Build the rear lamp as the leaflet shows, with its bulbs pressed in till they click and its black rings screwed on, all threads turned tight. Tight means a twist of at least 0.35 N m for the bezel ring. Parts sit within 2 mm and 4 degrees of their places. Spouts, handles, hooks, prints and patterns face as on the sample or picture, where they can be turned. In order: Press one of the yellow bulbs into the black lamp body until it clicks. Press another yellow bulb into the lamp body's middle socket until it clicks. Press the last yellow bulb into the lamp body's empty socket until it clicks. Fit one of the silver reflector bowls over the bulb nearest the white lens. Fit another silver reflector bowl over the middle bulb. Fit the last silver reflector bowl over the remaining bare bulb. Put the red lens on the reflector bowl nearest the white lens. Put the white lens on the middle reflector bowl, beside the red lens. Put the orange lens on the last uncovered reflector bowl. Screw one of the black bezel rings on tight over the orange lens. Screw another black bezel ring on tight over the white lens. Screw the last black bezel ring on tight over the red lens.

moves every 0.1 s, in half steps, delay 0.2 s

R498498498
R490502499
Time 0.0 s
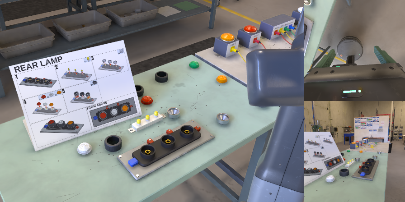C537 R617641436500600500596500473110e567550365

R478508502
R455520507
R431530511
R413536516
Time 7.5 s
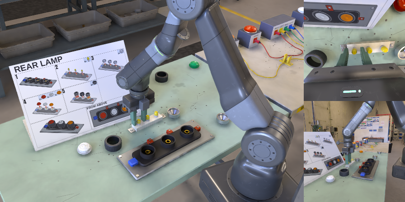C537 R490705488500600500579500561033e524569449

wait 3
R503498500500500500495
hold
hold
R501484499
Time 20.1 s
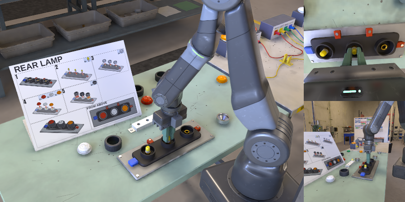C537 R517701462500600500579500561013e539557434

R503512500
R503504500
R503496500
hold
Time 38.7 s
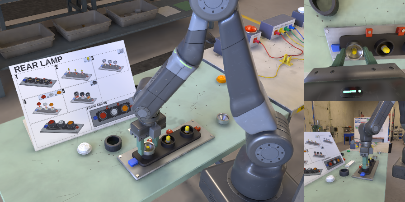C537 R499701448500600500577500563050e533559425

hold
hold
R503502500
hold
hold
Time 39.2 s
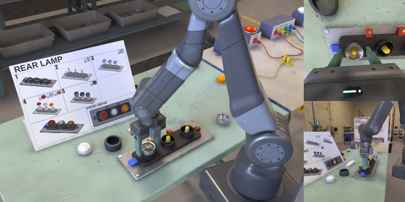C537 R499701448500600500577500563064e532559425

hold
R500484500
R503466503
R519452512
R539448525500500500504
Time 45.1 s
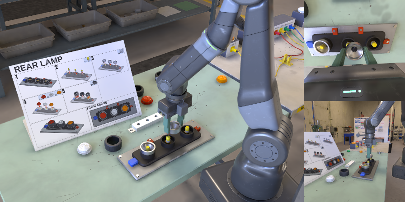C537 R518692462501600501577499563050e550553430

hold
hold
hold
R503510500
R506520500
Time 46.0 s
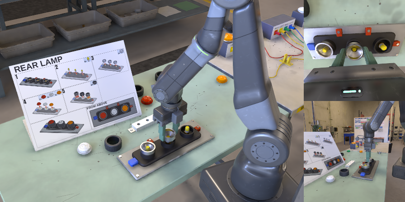C537 R517698461500600500577500563050e542556433

hold
R503502500
hold
R500502500
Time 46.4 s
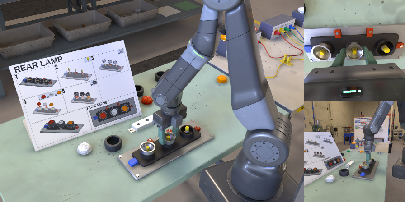C537 R517701461500600500577500563050e540557434

R500502500500500500514
hold
hold
hold
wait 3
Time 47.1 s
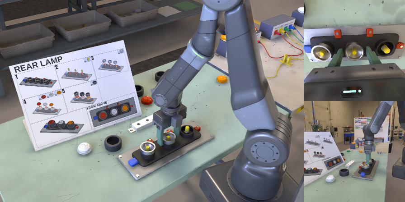C537 R517701461500600500577500563064e539557434

hold
R503484500
R504468501
R517452511500498500500
R535448521500496500504
R560460538500492500500
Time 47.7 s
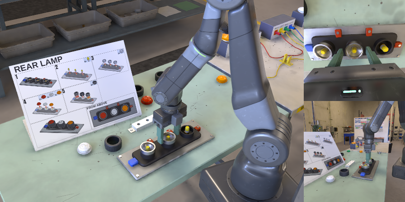C537 R517697462500600500577500564064e546554432

R582480553500488500500
R592496560500486500500
R593504558500486500500
R593506558501488499500
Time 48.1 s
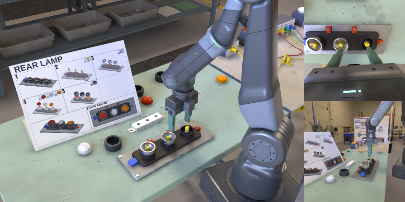C537 R531690471500600500573500569068e558551434

R595508560501488499500
R595508560501486499500
R592508560501486499500
R592506560501486499500
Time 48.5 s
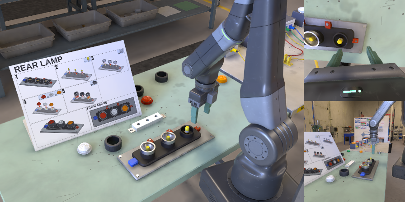C537 R551691483499600500566501575068e564552442

R593508561501486499500
R593508561501486499500
R593508558501486499500
R593506558500486497500
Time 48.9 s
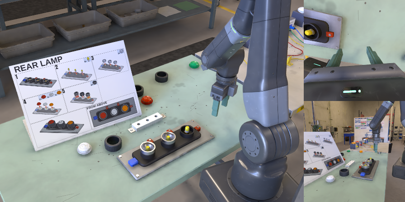C537 R570693496499600500558501582068e570554452

R592506560500486497500
R592508560501488499500
R592508560501488499500
R593508558501486499500
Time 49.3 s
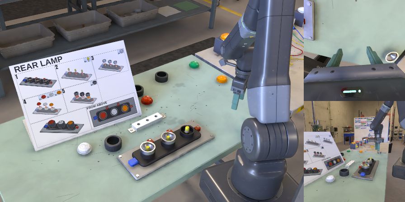C537 R590694509500600500549501587068e579557462

R592510560501486499500
R587516556501488499500
R577520549501488499500
R552524532
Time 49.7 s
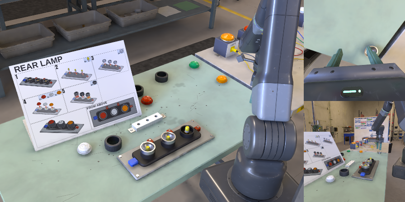C537 R610696522500600500540500591068e589563473

R528524517501496499500
R509514505
hold
hold
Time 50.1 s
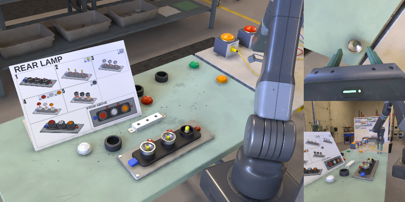C537 R620701528500600500536500593068e593568479

hold
hold
R497498497
R496498496
hold
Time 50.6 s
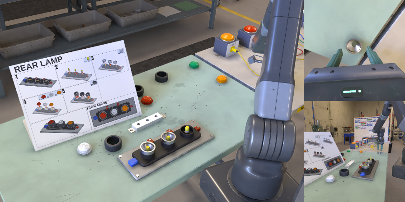C537 R619701528500600500536500593068e593568479

hold
hold
R496514499
R494530500
R497536500
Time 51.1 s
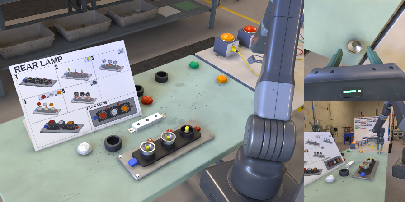C537 R619702528500600500536500593068e593569480

R499532499
R499518499500500500500
hold
R500498497
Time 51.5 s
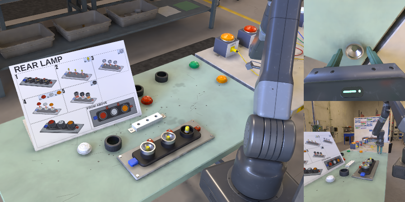C537 R619709528500600500536500593068e594572484

R500498497
R500498497500500500478
hold
hold
hold
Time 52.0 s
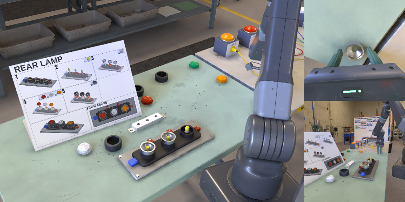C537 R619709528500600500536500593068e594572484

hold
R499498499500500500493
hold
hold
hold
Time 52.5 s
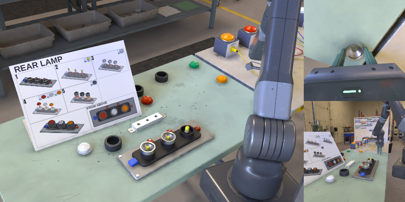C537 R619709528500600500536500593050e594572484

R498484496
R496466496
R482442487500496500500
R463428475500492500500
R439438460500486500500
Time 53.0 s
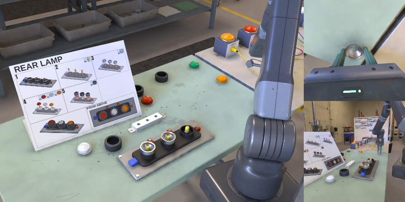C537 R617702527500600500535500594050e592568479

R420460448500480500500
R410478442500478500500
R407488439500478500500
R407492439499478501500
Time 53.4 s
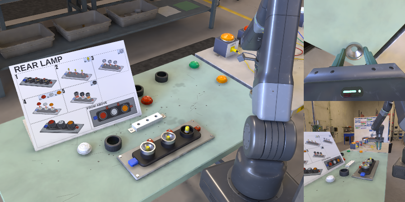C537 R602693517501600500522500598050e583559466

R408494440499478501500
R408494440500478500500
R407494439500478500500
R407494439500478503500
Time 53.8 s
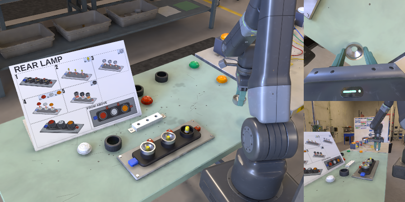C537 R582691505501600500506500600050e574555456

R407494442500478503500
R407492442499478501500
R405492440499478501500
R407494439499478501500
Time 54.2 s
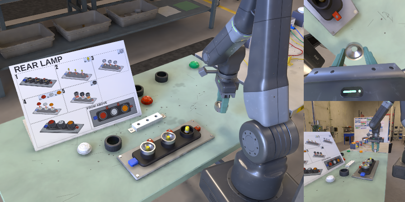C537 R562690492501600500489500599050e567552445

R407496442499478501500
R410502445499480501500
R419510450499482501500
R443518464499486501500
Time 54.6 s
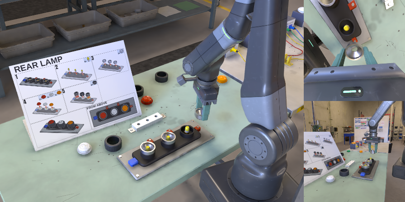C537 R542690480501600500474500597050e561551437

R468522482499492501500
R488516495
hold
hold
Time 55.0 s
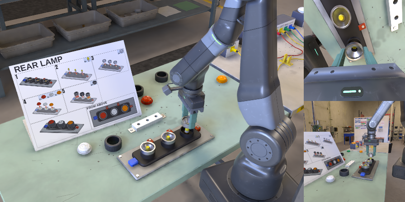C537 R534693474501600500467501594050e555553437

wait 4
R503500500
hold
hold
hold
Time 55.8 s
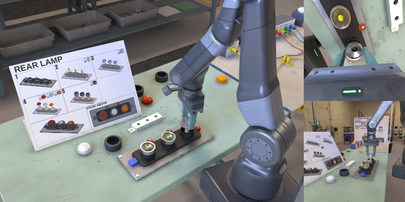C537 R534694475500600500467500595050e554553438

R501510501
R501522501
R500528500501500501500
R501526499
R501522499
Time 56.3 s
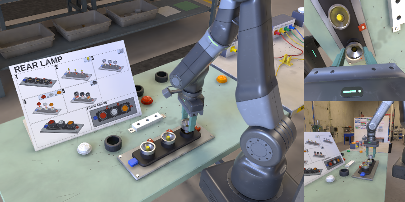C537 R534697475500600500467500595050e551554441

R501516499
R501510499
hold
hold
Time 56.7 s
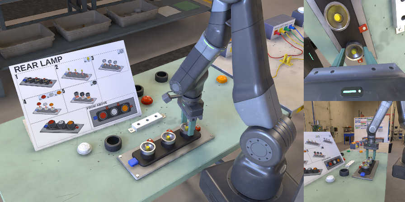C537 R534701475500600500467500594050e547556443

R501504501500500500514
hold
hold
hold
R501498499
